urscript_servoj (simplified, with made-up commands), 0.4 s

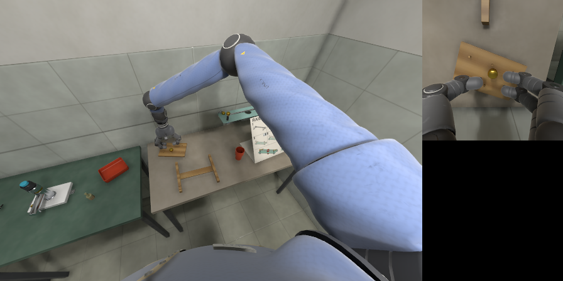R joints 98 -4 -123 79 -58 14 77, 781 179 63, 0 0 -100, -13 99 0, 35, tips 0 -30 158, 15 28 160, -15 28 160. Torso joints 785. Base. Camera 137 -12 780, 67 -9 -74, -14 -99 0
servoj([1.7165, -0.0621, -2.1517, 1.3810, -1.0129, 0.2476, 1.3372])
rq_move(196)
set_thumb([0.000, -0.030, 0.158])
set_index([0.015, 0.028, 0.160])
set_middle([-0.015, 0.028, 0.160])
set_torso([0.785])
set_base([0.000, 0.000, 0.0000])

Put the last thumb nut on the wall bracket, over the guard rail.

servoj([1.7007, -0.0637, -2.1579, 1.3702, -1.0067, 0.2386, 1.3306])
set_thumb([0.000, -0.030, 0.159])
set_index([0.015, 0.028, 0.161])
set_base([0.000, 0.000, -0.0002])
